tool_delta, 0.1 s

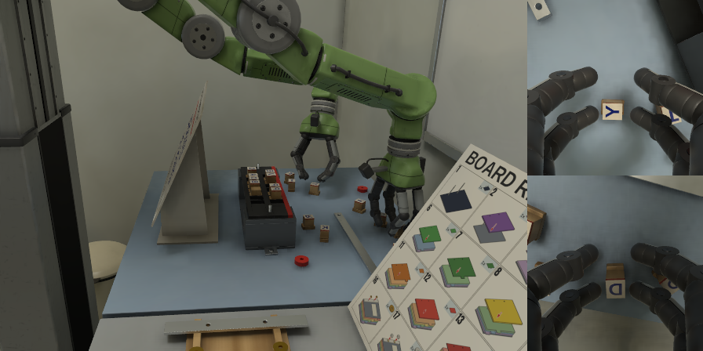R 268 402 798, 0 100 0, -37 0 93, 25, tips 18 -20 147, 18 20 147, -18 20 146, -18 -21 146. L 127 378 1003, -13 93 -35, -94 0 34, 28, tips 19 22 147, 18 -22 147, -18 -22 146, -18 22 146. Base. Camera 434, 1 36 93, 100 -2 0

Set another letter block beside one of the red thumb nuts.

R500500503500500500499t500500500i500500500m500500500r500500500 L499500501500500500499t500500500i500500500m500500500r500500500
